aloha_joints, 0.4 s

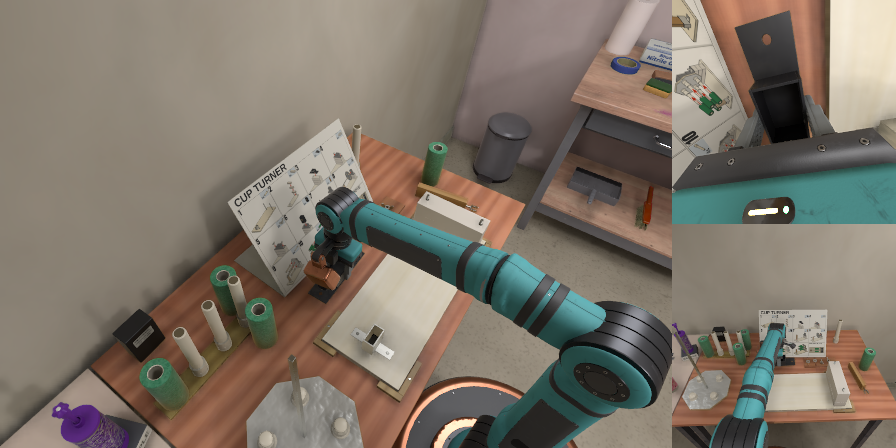R joints 25 -4 109 0 75 -100, 555 -231 59, 0 0 -100, -96 27 0, 52. Base. Camera 383 361 948, 19 -63 -76, -95 -31 2
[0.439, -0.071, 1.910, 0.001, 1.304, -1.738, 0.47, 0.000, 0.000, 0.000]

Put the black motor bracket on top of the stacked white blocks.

[0.437, -0.074, 1.893, 0.001, 1.324, -1.736, 0.38, 0.000, 0.000, 0.000]
